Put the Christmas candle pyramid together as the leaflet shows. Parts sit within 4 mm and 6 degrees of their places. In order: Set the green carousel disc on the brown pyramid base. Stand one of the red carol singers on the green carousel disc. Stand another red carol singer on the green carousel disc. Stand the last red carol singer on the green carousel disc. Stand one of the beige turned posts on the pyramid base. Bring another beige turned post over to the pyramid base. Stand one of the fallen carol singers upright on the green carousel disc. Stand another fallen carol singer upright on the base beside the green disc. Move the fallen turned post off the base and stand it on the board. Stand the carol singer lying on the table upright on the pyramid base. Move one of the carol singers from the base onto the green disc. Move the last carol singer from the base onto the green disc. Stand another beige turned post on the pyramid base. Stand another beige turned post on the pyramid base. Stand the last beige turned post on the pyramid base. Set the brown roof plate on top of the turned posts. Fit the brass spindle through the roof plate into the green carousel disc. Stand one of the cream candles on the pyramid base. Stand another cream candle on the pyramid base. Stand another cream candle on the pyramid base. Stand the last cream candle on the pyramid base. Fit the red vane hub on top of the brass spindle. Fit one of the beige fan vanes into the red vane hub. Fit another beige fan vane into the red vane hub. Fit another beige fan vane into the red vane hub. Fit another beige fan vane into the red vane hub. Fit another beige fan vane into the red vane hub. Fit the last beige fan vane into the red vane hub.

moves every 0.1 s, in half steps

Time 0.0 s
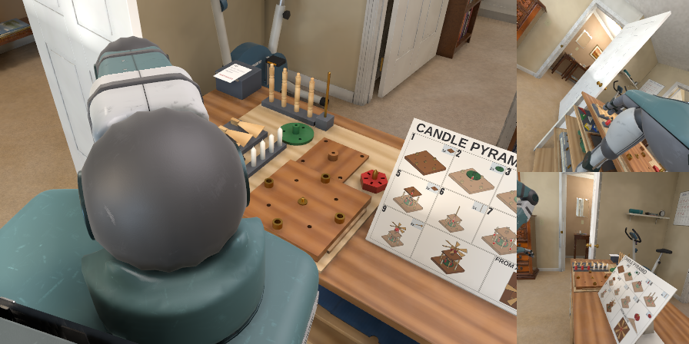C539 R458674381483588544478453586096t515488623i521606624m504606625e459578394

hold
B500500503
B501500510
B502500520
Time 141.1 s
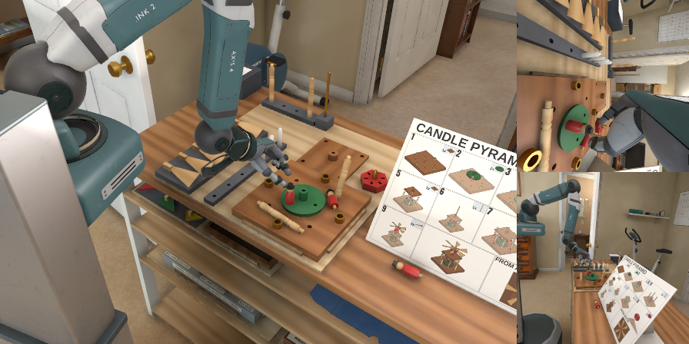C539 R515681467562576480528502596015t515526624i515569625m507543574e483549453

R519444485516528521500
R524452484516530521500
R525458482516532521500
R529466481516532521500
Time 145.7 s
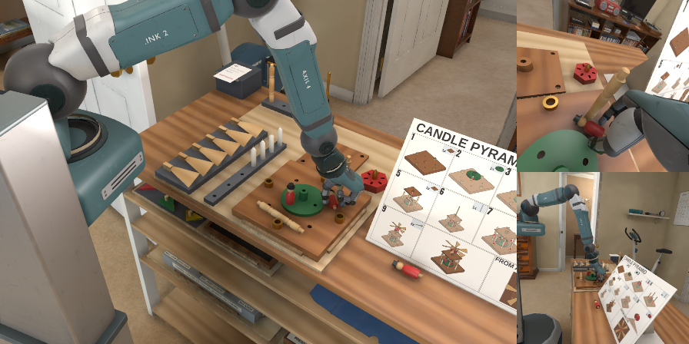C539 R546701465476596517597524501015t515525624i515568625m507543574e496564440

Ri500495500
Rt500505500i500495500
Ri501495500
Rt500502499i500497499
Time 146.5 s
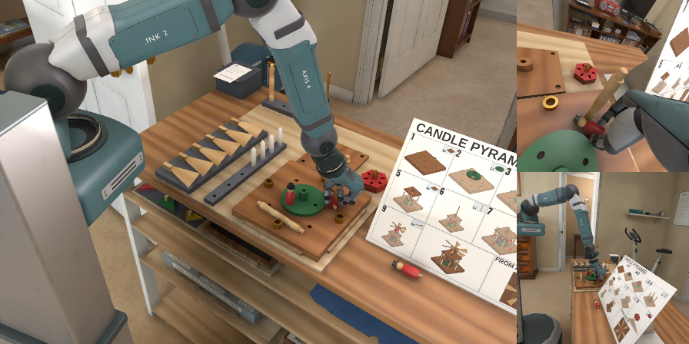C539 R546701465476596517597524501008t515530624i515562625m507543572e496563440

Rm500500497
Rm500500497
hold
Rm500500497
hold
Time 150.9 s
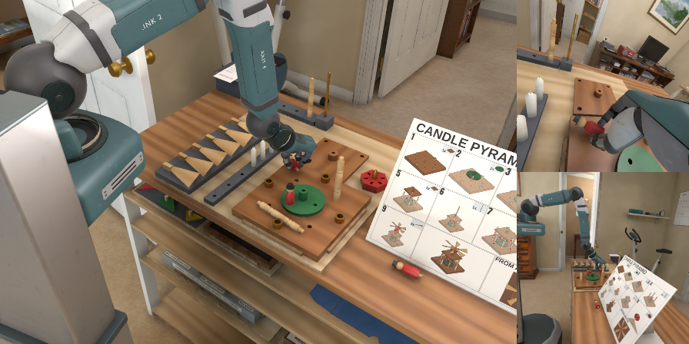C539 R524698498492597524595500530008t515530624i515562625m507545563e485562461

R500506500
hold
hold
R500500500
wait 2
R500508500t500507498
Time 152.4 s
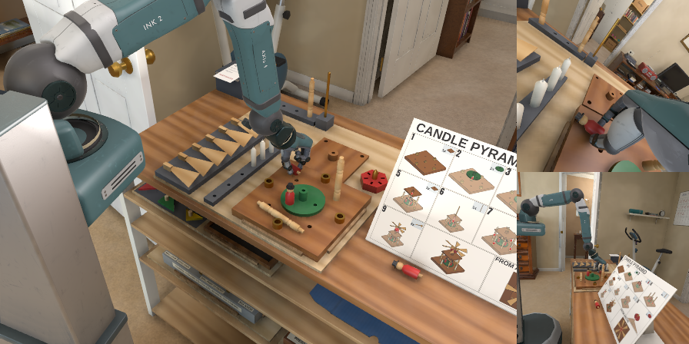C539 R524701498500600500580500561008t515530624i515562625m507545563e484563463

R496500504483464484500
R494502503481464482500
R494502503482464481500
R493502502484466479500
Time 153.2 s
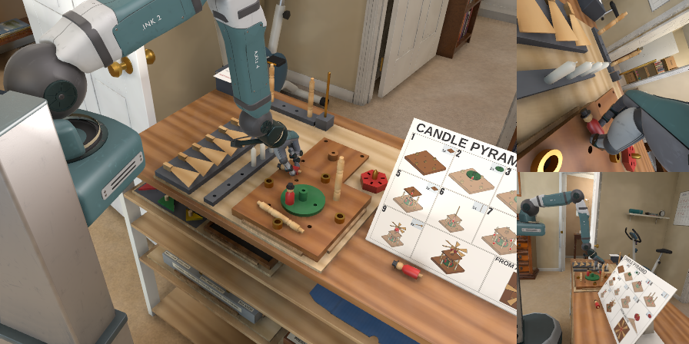C539 R524701498533593485541500591008t515531624i515562625m507545563e482564465

R493504499489468471500
R493504499489468468500
R493504499492470465500
R494506497495472462500
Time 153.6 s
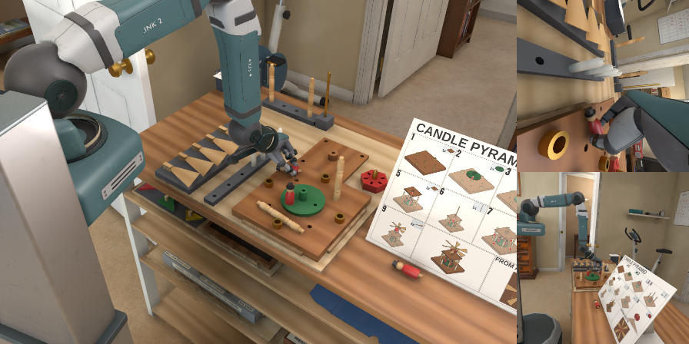C539 R523701498557582489519500598008t515531624i515562625m507545563e482568468

R494506497495476462500
R496504499496484475500
R497502500500494489500
R500502500500498497500
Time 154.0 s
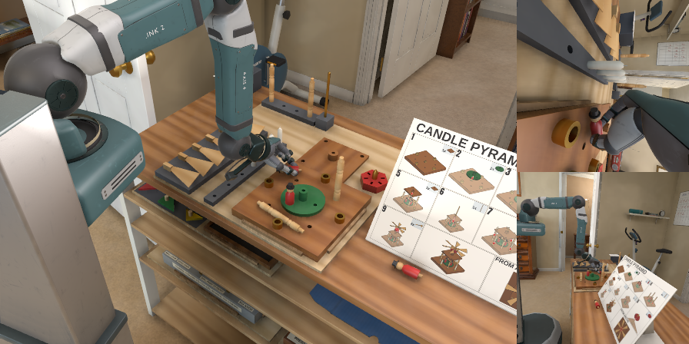C539 R523701498572570495507500600008t514531624i515562625m507545563e482573469

Rt501504500i501495499m500500502
Rt501503500i501496499m500500503
hold
Rm499499502
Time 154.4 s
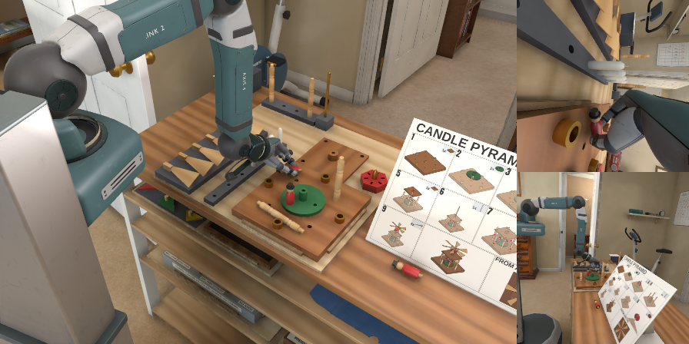C539 R523701498572569495507500600009t514530625i516563625m507544566e482574469

Rt501505499i500495499
Rm500500501
Rt502506498i501494498
R500496500t502508498i501492498m500501499
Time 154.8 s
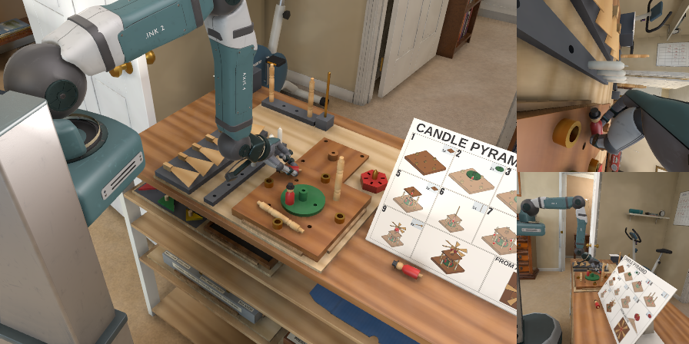C539 R523701498572569495507500600008t514530624i515563626m507544567e482573469

R500476500i501491498m500501498
R500456500501502501500i501493498m500500497
R504450498509510508500t501505499i501495499m500500499
R504458496516518515500t500504499m500500501
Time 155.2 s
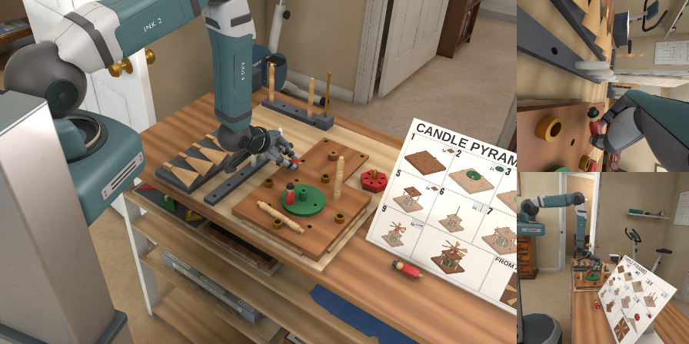C539 R523694498570571495510498600008t516530624i515562626m507544565e481567468

R505472494522522521500m500500502
R504482496525524520500m500499502
R504490493525526520500
R504490493525526520500
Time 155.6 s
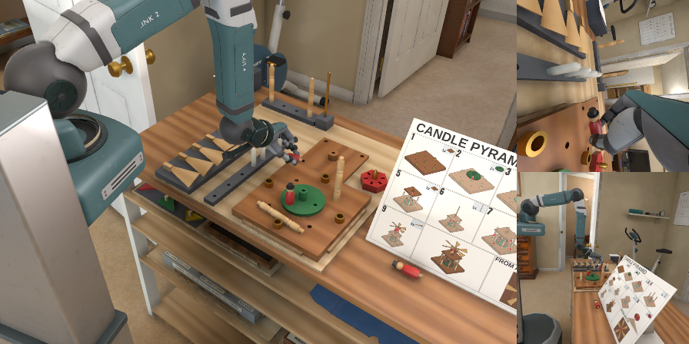C539 R523690497558581496528485595008t515530624i516562626m507544567e481562465

R505492494523526522500
R505494494523524522500
R504496493523524519500
R505494491525526520500
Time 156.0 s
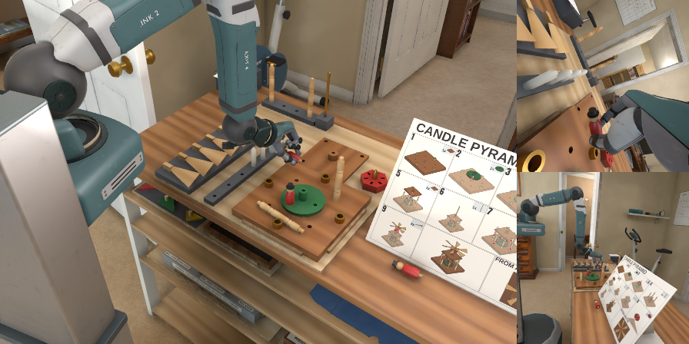C539 R523689496545589501547475585008t515530624i516562626m507543567e482560463

R505494491525526520500
R505496491525526520500
R504498490523526519500
R504500490523526519500
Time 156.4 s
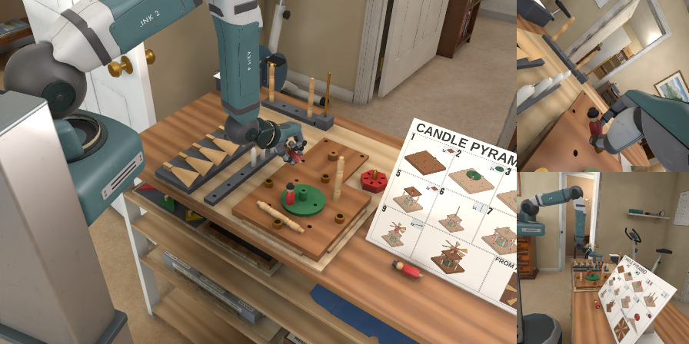C539 R524689495532594510566470569008t515530624i516562626m507543567e483559461

R504500490525526518500
R502500489525526518500
R502502489526526519500
R504502490526526519500
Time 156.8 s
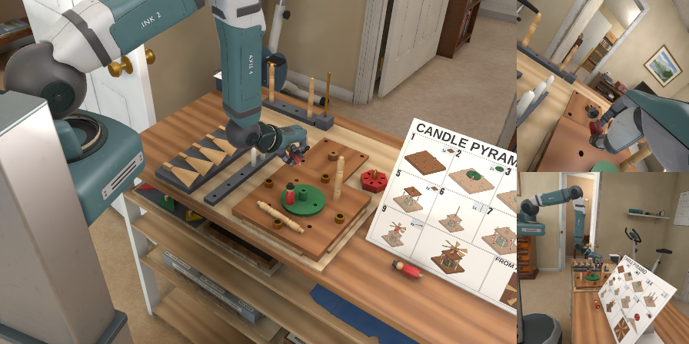C539 R524689493523595523581469550008t515530624i516562626m507543567e485560460

R504504490525526518500
R504504490525526518500
R503506491526526519500
R503506491526526519500
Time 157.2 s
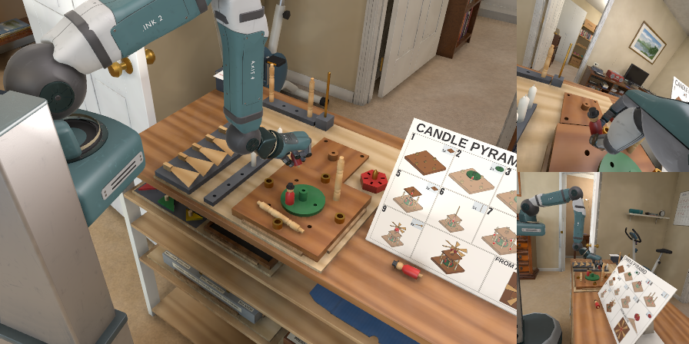C539 R524689492515592536592474528008t515530624i516562626m507543567e487562458

R503506491525524518500
R503506491525524518500
R503508491526526519500
R501510490527526518500
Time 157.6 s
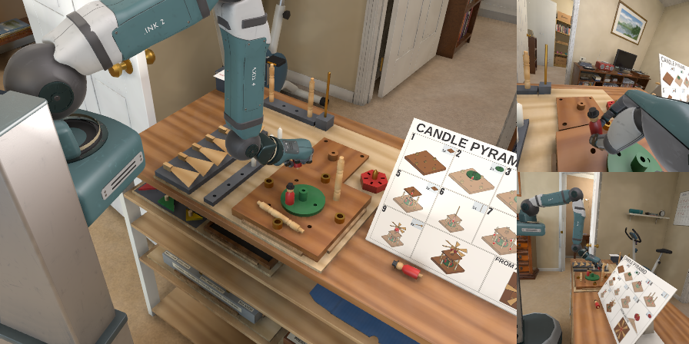C539 R525691491511586551598483507008t515530624i516562626m507543567e488564457

R500512492527526518500
R501514493526524516500
R501522493525524518500
R501530493522520515500
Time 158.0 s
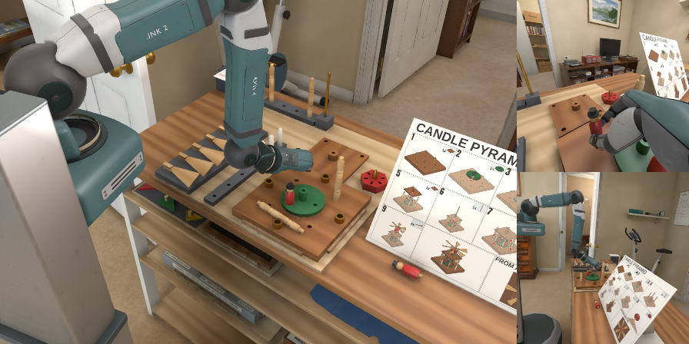C539 R525693490511576564599496487008t515530624i516562626m507543567e490569457

R501530496513512510500
R500526497
R501518499
hold
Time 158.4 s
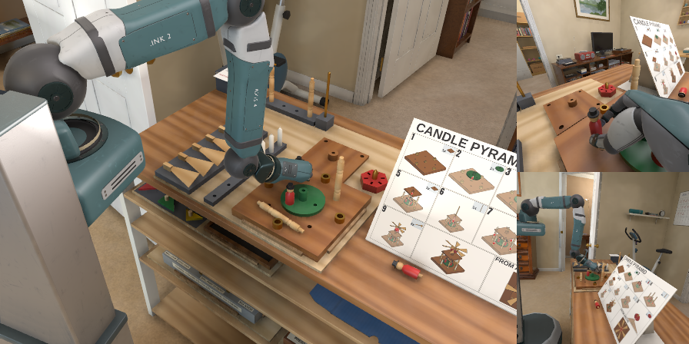C539 R525699490512573568598501482008t515530624i516562626m507543567e491574458

hold
R499500499
hold
R500500500
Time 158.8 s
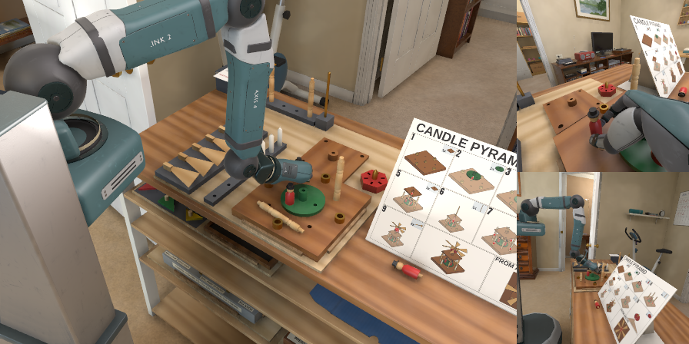C539 R525699490512573568598501482008t515530624i516562626m507543567e491575458

hold
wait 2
R499504499504502498500
R497508497506502497500
R498508496504502498500
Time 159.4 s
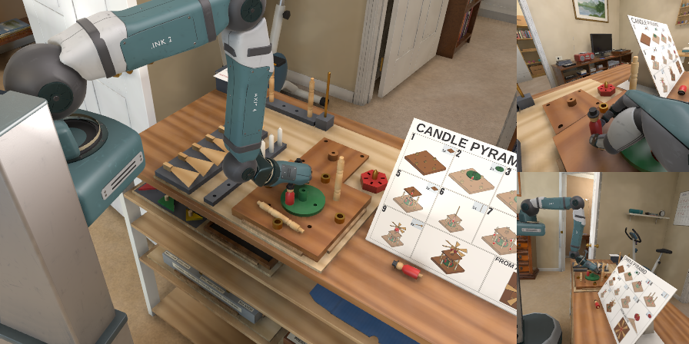C539 R525700489513571569598500481008t515530624i516562626m507543567e491576458

R500506497
R500506500
R500506500
R500504500t501505499m500500501
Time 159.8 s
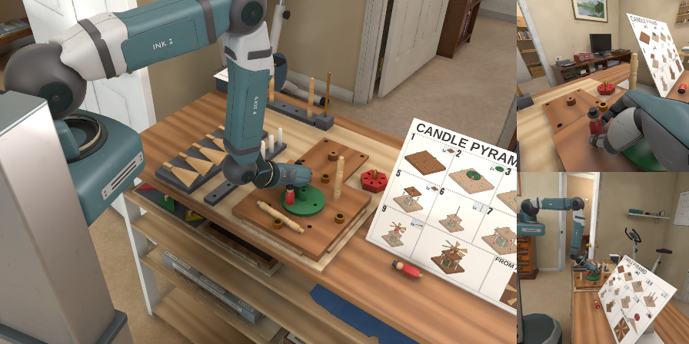C539 R525701489513571569598501480008t515530624i516562626m507543567e492578458

hold
hold
hold
hold
R500502500
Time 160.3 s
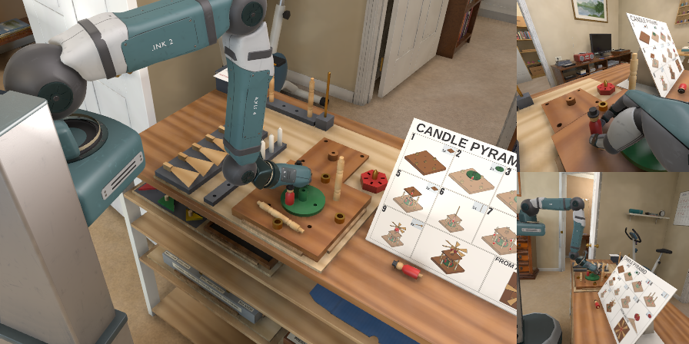C539 R525701489513571569598501480008t516530624i516562626m507543568e492578458

R500504500
hold
hold
hold
Rt500502499i500498499
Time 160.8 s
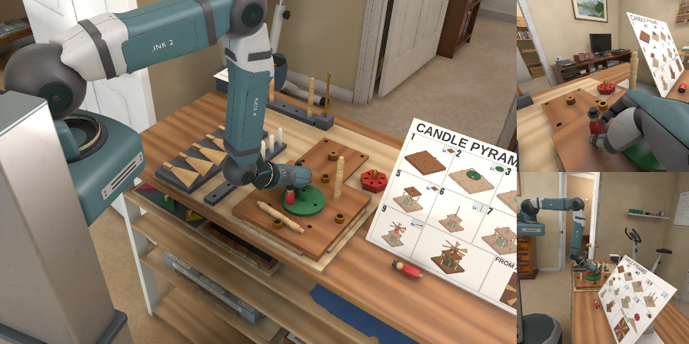C539 R525702489513571569598501480008t516530624i516562626m507543568e492579458

Rt500499500i500499500
Rt500498500i500502500
Rt500496500i500504500
Rt500495500i500507500m500500502
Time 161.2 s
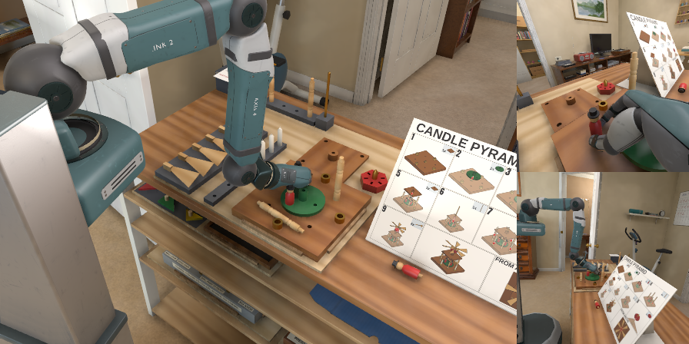C539 R525702489513571569598501480011t515528624i516564626m507543568e492579458

Rt500497500m500499503
Ri500503500m500500505
hold
hold
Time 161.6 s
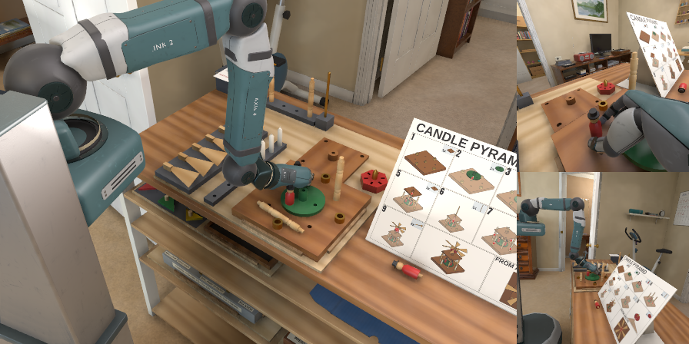C539 R525702489513571569598501480017t515525624i516569626m507543572e492579458

Rm499500502
hold
hold
R500482497t500503499i500496499
R498460493t500507498i500492498m500500498
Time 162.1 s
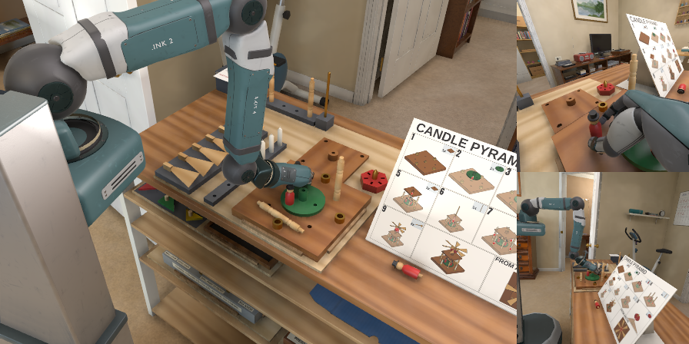C539 R525699489514571569598500480014t515526624i516568625m506543574e492577458

R497432489500502500500t500502500i500497500m500501500
R495416485499502499500t500504499i500496499m500501499
R492418485490494496500t500504499i500496499m500500497
R487434485480486492500t500498501i499502501m500500501
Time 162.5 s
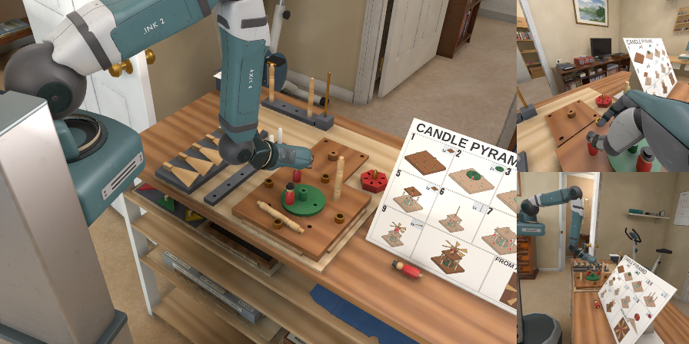C539 R523684485514574566598498482007t515531623i516562624m506543571e489562454

R483452486474482489500i499504501
R483464486471480490500
R483472486471478490500
R483476486471478490500
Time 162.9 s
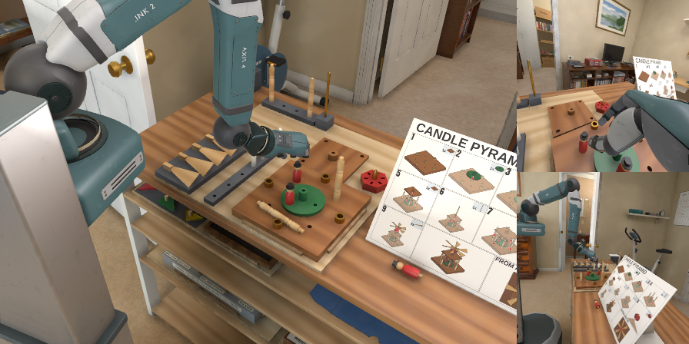C539 R520677482511585552599488498013t515527624i515567625m506543574e485550451

R483482486471478490500
R481486485471476490500
R481488482471476490500
R480492481471476490500
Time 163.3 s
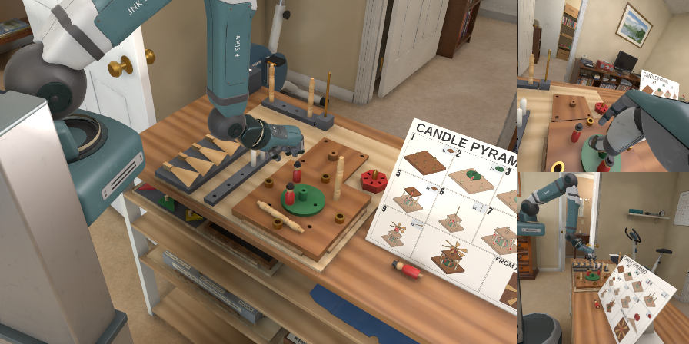C539 R516674477511593535597482518013t515527624i515567625m506543574e482544449

R480496478473476491500
R480500478473476491500
R480504478474476489500
R480508478474476489500
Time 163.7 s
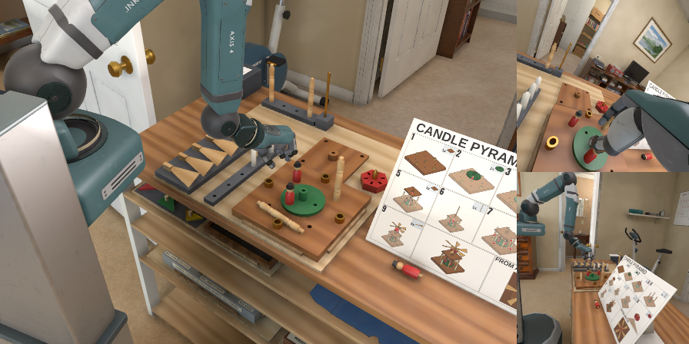C539 R512675472513597519590480538013t515527624i515567625m506543574e481541448

R482512478473476491500
R484514479473476491500
R487516479473476491500
R488520481473474491500
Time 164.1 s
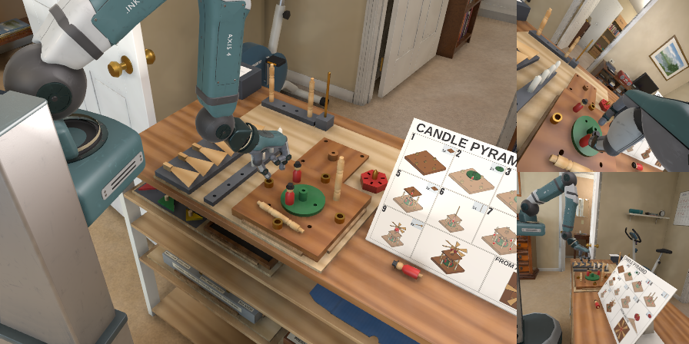C539 R509678467518598503581484556013t515527624i515567625m506543574e481542448

R491524483473474491500
R491528486476474491500
R492530485476474491500
R492534485476474491500
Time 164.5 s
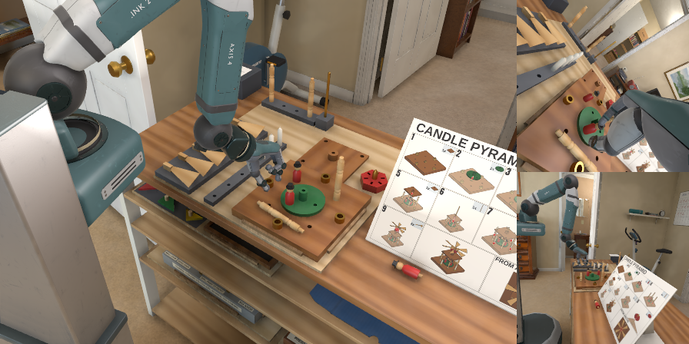C539 R507684463526596489568490573013t515527624i515567625m506543574e484546449

R494542486477476492500
R494548489480480495500
R498544493489488498500
R500536497
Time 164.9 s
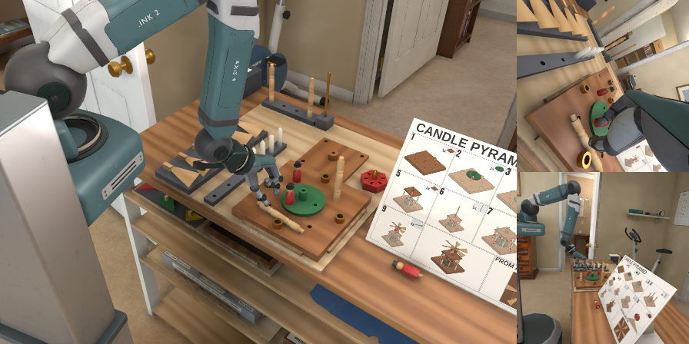C539 R507693461531593481558497581013t515527624i515567625m506543574e487554451

R500522500
R499510501
R500502500
hold
hold
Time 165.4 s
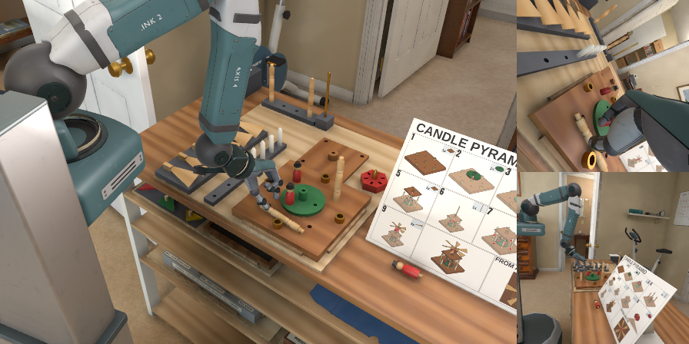C539 R507695461531593481558497581013t515527624i515567625m506543574e489558452

hold
hold
R500510500
R500522500
R500528500
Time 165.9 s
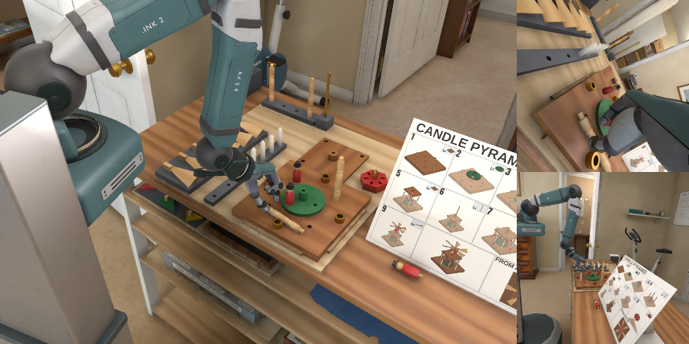C539 R507698461530593481558497581013t515527624i515567625m506543574e489560453

R501526501
R500518500
R500510500
R500508500
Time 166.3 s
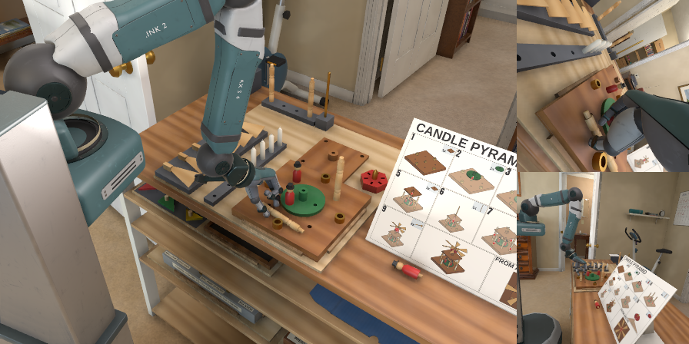C539 R507701461531593481558497581013t515527624i515567625m506543574e491564453

R500506500
R500504500
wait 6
Rt500506500i500495500
R501500501
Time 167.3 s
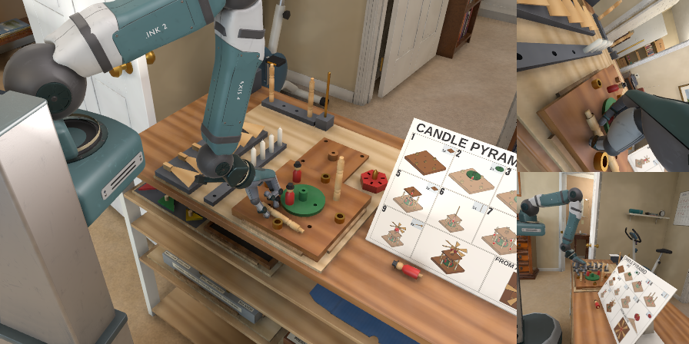C539 R507702461530593481559497581012t515528624i515566625m506543574e491565453

Ri500495500
Rt501505500i501495500
Rt501504500i501495500
Rt501501500i500499500
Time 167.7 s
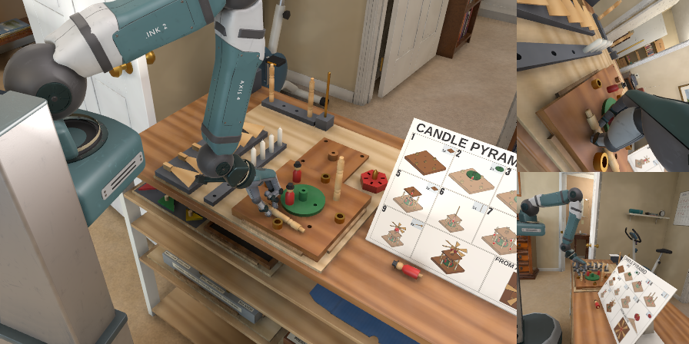C539 R507702461530593481559497581004t515533625i516561626m506543574e491565453

Rt501504498i500496498
Rt501508497i501492497m500500497
Rt501511497i501490497
Rt501509498i501492498m500500497
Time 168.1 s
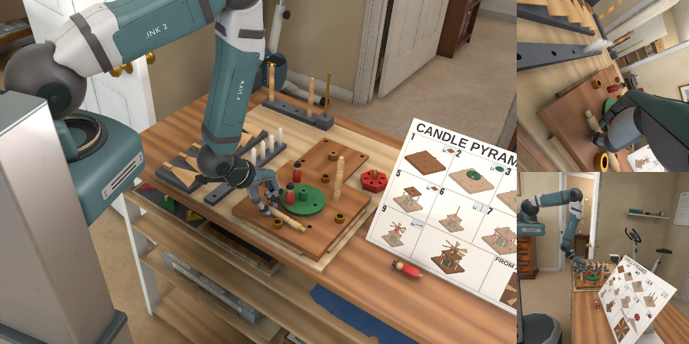C539 R507702461531593481558497581003t515533624i516560625m506544572e491565453

Rt501505499i501496499m500500497
Rt501504499i501497499m500500497
Rm500500497
Rm500500497
Ri500496499
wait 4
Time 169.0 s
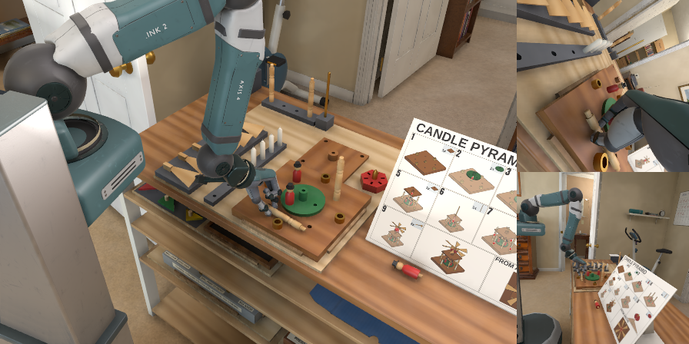C539 R507702461531593481558497581004t515533624i516560625m506544567e491565453

hold
R500492500
R500484500
R500478500
R499478499
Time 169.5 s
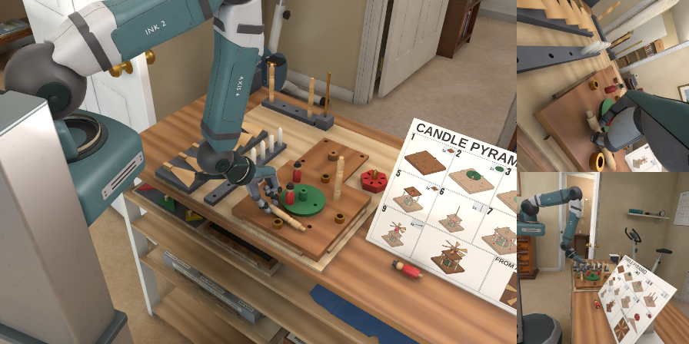C539 R507699461530593481558497581004t515533624i516560625m506544567e490562453

R501478499
R501484499
R500488500
R500494500
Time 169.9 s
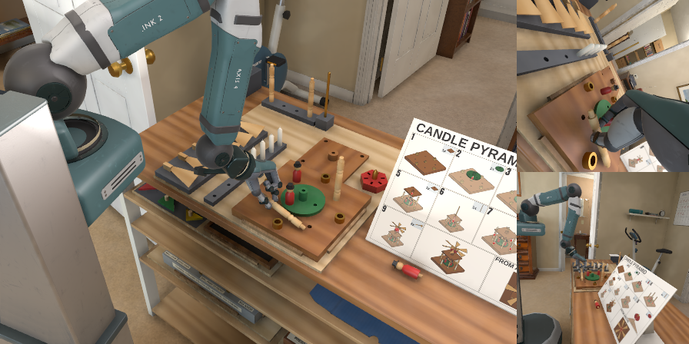C539 R507695461531593481559497581004t515533624i516560625m506544567e489558452

hold
hold
hold
hold
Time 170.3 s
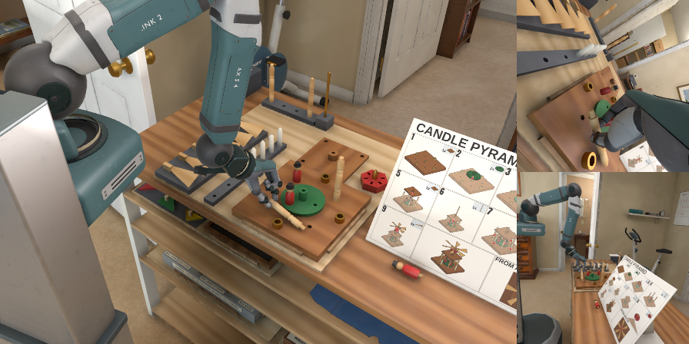C539 R507695461531593481559497581003t515534624i516560625m506544567e489558452

hold
R500510500
R500522500500500503500
R500528500499500504500
